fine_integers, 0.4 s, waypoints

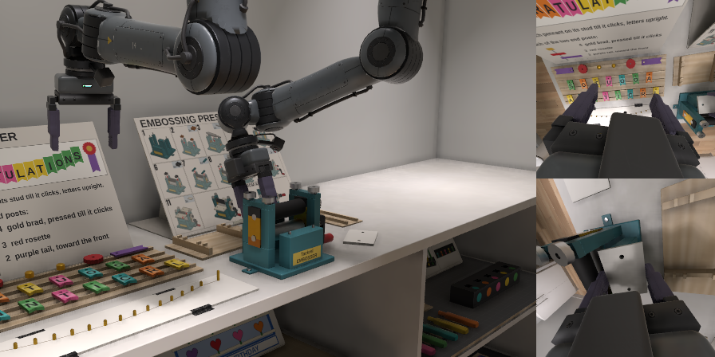R 258 -64 95, -38 0 -93, 93 0 -38, 67. L 400 246 253, 10 0 -99, -29 -96 -3, 94. Base. Camera -635 790 413, 70 -69 -20, -70 -71 1
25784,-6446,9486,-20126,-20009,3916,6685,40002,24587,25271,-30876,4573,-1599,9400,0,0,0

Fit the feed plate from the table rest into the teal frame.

25649,-6545,9243,-20152,-20159,3838,8185,39949,24629,25281,-30876,4574,-1596,9400,-3,15,-1
